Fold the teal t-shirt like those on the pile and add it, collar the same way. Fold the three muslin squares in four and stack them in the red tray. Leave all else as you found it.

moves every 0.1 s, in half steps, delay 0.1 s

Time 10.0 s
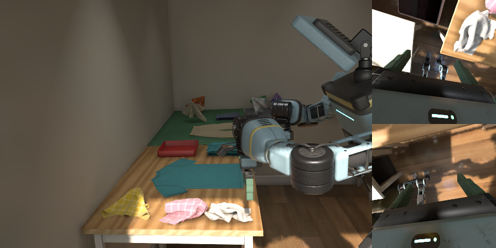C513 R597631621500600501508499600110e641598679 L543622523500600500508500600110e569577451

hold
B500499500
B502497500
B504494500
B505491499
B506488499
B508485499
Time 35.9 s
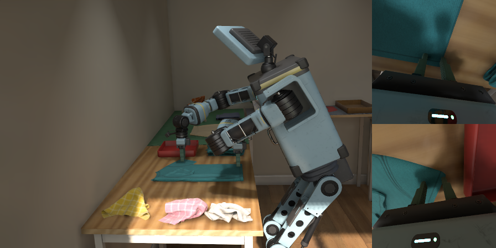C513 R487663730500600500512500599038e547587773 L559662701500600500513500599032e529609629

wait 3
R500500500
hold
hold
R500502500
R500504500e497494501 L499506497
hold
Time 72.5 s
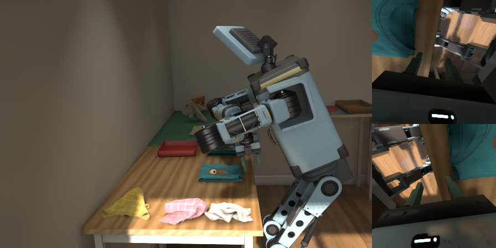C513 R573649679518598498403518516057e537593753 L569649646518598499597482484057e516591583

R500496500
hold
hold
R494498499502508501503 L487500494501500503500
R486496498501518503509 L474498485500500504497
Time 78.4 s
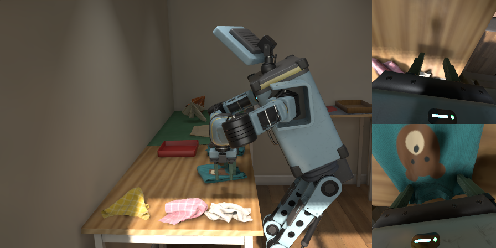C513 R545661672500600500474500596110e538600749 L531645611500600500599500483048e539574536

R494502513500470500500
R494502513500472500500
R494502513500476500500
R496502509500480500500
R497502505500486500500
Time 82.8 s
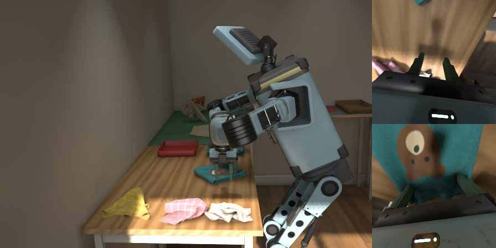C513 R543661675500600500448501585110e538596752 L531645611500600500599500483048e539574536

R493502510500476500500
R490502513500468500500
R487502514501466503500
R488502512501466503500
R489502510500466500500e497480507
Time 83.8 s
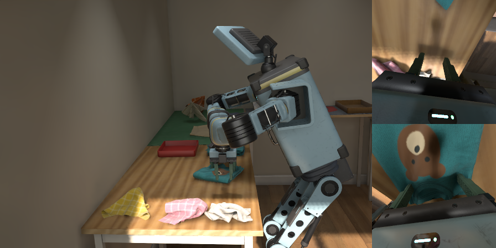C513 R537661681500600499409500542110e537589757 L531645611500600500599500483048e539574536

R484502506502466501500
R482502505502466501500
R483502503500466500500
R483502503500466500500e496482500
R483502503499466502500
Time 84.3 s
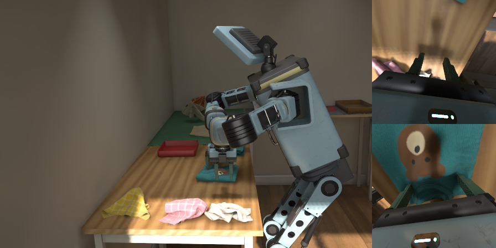C513 R533661682500600500401500512110e536585757 L531645611500600500599500483048e539574536

R484500501499464502500
R484502501500464500500
R482502500502466501500
R483502499502466501500
R484502497500466500500
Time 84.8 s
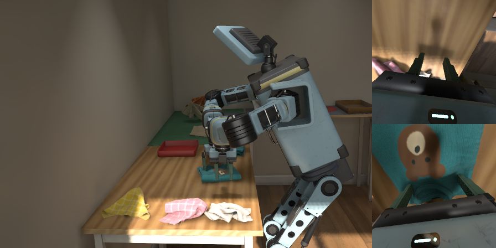C513 R529661682500600500402500481110e535582755 L531645611500600500599500483048e539574536

R486502498499466502500
R484500497499466502500
R485500495500466500500
R486502493500466500500e493488488
R486502493500466500500
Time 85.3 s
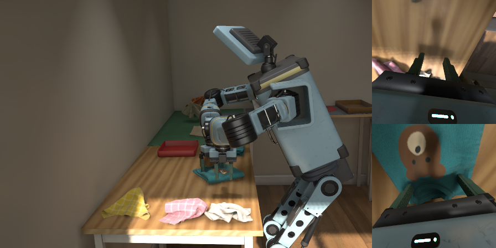C513 R525661681500600500413500451110e534580753 L531645611500600500599500483048e539574536

R486500493499466502500
R488502492499466502500
R486502491500466500500
R487502490500466500500
R489500490499468502500
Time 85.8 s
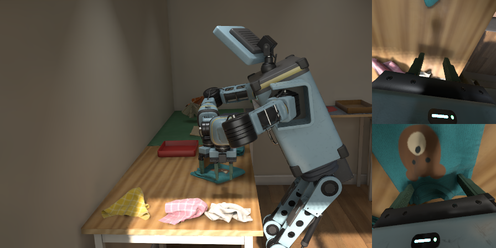C513 R521661679500600500433500426110e533579750 L531645611500600500599500483048e539574536

R489500490499468502500
R490502489500466500500
R491502487500466500500e493492483
R493502488499466502500
R493500488499468502500
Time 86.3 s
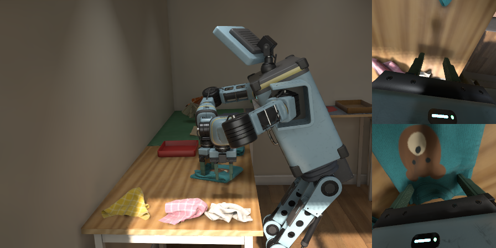C513 R519661676500600500459500409110e531577747 L531645611500600500599500483048e539574536

R493500486500468500500
R494502484500466500500
R495502482500466500500
R496500485499468502500
R498500490499470502500
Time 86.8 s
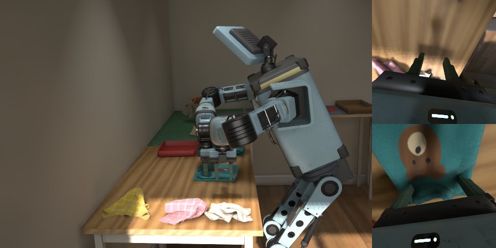C513 R518661672500600500489500401110e530577743 L531645611500600500599500483048e539574536

R499502497500488500500
R499502502500506500500
R502502505500514500500
R501502507500514500500e502494505
hold
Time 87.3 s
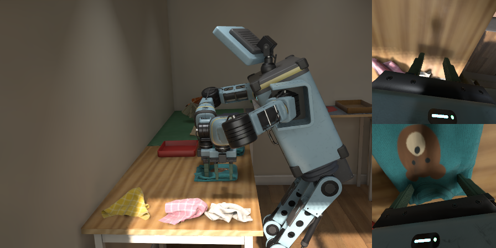C513 R518661672500600500488500401110e530577743 L531645611500600500599500483048e539574536

hold
R502502501
hold
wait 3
R500488500500504500497 L494500504
R501472498500508500495 L488500507
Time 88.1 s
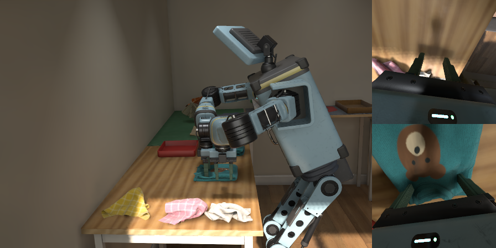C513 R518661672500600500487500401110e530576743 L531645611500600500599500483048e539574536

R503460499498512499500 L486500515
R506456501498516499494 L489500519
R511466505499526502500 L494500522499500502500
R514476507499534502494 L500500522500498504500
R522484515499536502500 L507500523
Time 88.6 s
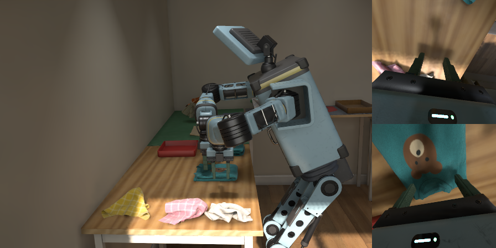C513 R520651673499600499469499405093e531571746 L528645616499600500599501484048e534575541

R527486522499536502494 L513500524501500503500
R532490526499536502500e508488526 L514502527
R535490528499538502494 L516502527500500504500
R539492530499538502500 L518500528e475502530
R539494530499536502494 L518500528501500503500
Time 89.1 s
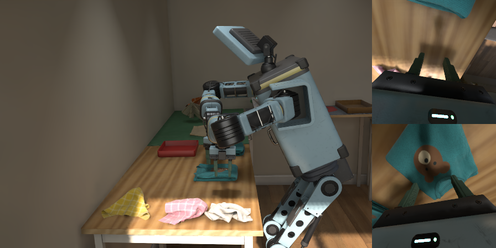C513 R528648679496600499438497421081e533569754 L532646623496600500599504484048e528576548

R538496527501536503500 L518502528501500503500
R538496523501538503494 L518502531501500503500
R535498515498538504500 L517502530500500504500
R531500510498536504495 L516502532
R529502505497536501500 L516502536501500503500
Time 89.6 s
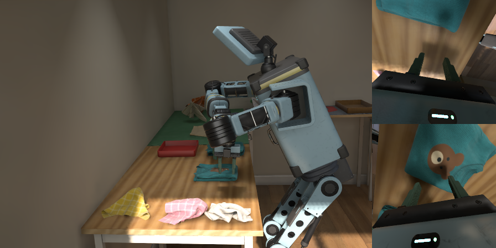C513 R538647685493600500415494447064e535571759 L537646631493600501598507484048e522579558

R530504501496538503496 L516504541500500504500
R531506499496538503500 L519506544
R531508499496536503495 L521506545500500504500
R529510500496536503500 L519508544
R527512499498536504495 L517512544501500503500
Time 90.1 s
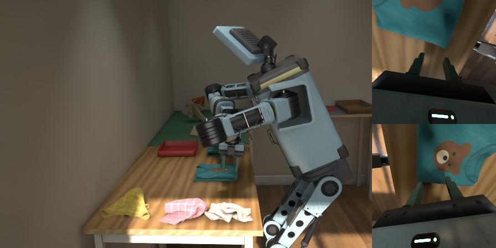C513 R546648685490599500403490480055e536577759 L542647643489599501598511484048e516584574

R523514498498536504500 L513512537501500503500e488512552
R518516500496536503496 L512514530500500504500e492510545
R511518501496532503500 L507516519
R506522501496526503500 L504522511501502503500
R503532499499514502500 L501532503
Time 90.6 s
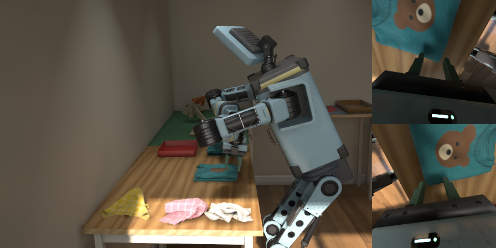C513 R551652685487599501402487512046e537585758 L545651651487599501598513484048e515588583

R500536500 L500538500500500500500
R500534500500500500500e502514496 L500534500
R500526500 L502526501
R498518499 L500518500
R500514500 L500512500
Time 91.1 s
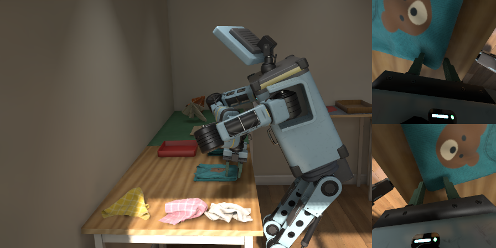C513 R551660685486599501402486516046e537589757 L546660651486599501598514484048e516593583

R500508500 L500508500
R500504500 L500506500
hold
hold
hold
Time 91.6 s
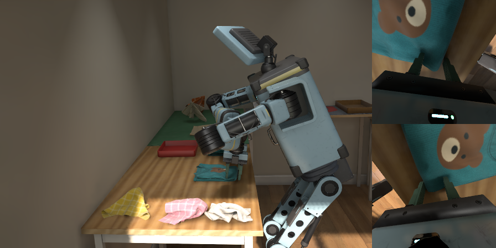C513 R551662685486599501402486516046e538590757 L545661651486599501598514484048e517594583

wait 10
L500502500
hold
R497502501 L498502499
R495502502500500500493 L496502500500500500492
R493502501 L495502502
R493502501500500500490 L493500501500500500486
R493500501 L493500501
R495500502500500500493 L493502501500500500493
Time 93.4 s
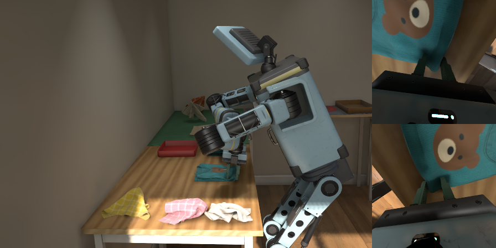C513 R550662685486599501402486516033e538589757 L544661651486599501598514484033e516593583

R493502501 L493500501
R493502501500500500493 L496500500500500500493
R493500501 L493502501
R493502501499500497492 L491502500500500500492
R493502501 L491500500
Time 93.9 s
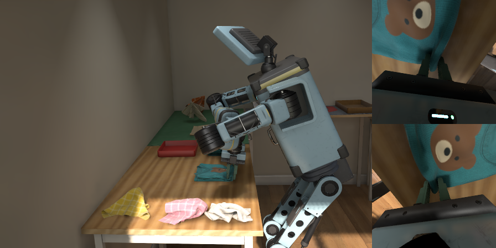C513 R548661685486599501402486516015e538588758 L543661652486599501598514484014e516593583

R492502503500500500492 L493500501500500500494
R492502503 L493502501
R492502503 L493502501
hold
hold
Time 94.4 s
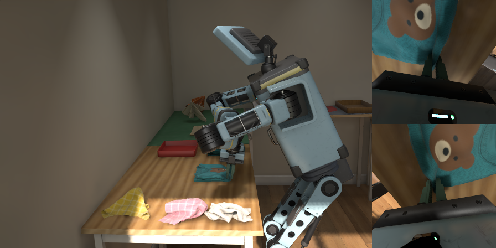C513 R547661686486599500402486516011e538588759 L541661652486599502598514484009e516592582

L498502499500500500495
R497502501 L498502499500500500495
hold
hold
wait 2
R496490503502500505500 L496490500500500504500
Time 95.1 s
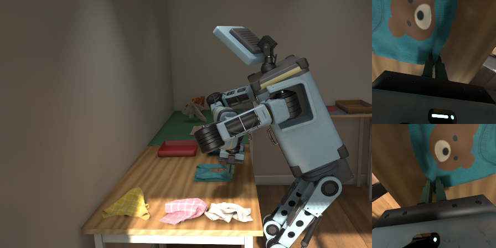C513 R547661686486599501402486516011e538588759 L541660652486599502598514484008e516592582

R495476502502500510500 L491476500500500509500
R490462502501500516500 L488462501501500516500
R488452503501500521500 L486452502501498521500e489468519
R485446504501500521500 L486446502500500522500
R483446503502500519500 L483446503499500520500
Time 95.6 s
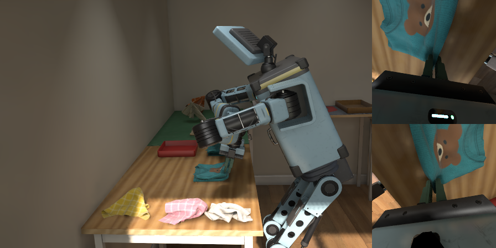C513 R544650686472596502405472516010e536582758 L538650652471596503594529484008e514586585

R479448503502502519500 L479448503500500518500
R476450504503502517500e490462493 L474448503501500516500
R474450503501500516500 L473450505501500516500
R471450504501500516490 L471452504501500516500
R471452506501500516500 L469452505501500516500
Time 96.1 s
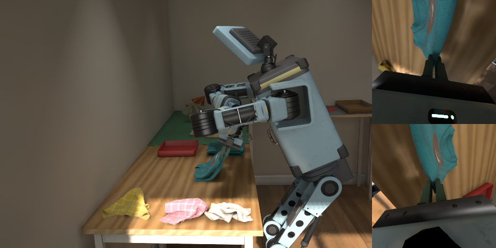C513 R537636687457590503411457516009e535573757 L531636653457590504589543485007e512577588

R469452505502500514500 L469452505501500516500
R469454505501500512500 L470454503500500513500
R467454504502500510500 L469454505500500509500
R466454506500500509500 L464454505501500507500e501460489
R466454506500500509500e508462515 L464456505501500507500
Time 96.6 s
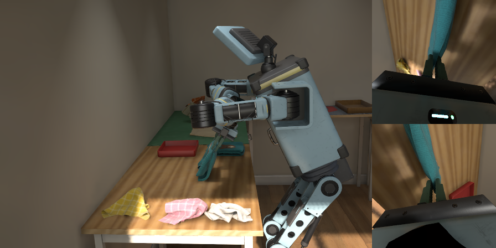C513 R528624689448585504416448515009e536564760 L523623655448585505584552485007e512568586

R464454505500500509500e509462513 L464456505500500509500
R464456505501500507500 L464458505500500509500
R466462506501500507500 L464462505
R469468505 L469466505500500504500
R474474503500500504500 L476474504500500504500
